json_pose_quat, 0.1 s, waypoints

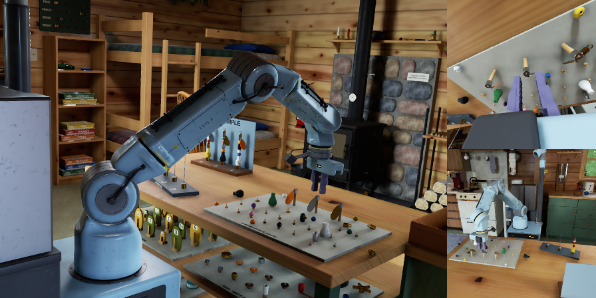R 661 -106 83, -1 0 -100, -18 -98 0, 21. Base. Camera -427 -871 432, 67 72 -19, 74 -67 6
{"arm": {"position": [0.661, -0.106, 0.083], "rotation": [0.002, 0.996, -0.089, -0.003], "gripper": 0.021}, "base": [0.000, 0.000, 0.000]}

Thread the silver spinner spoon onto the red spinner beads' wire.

{"arm": {"position": [0.660, -0.107, 0.063], "rotation": [0.004, 0.996, -0.092, -0.002]}, "base": [0.000, -0.001, 0.000]}
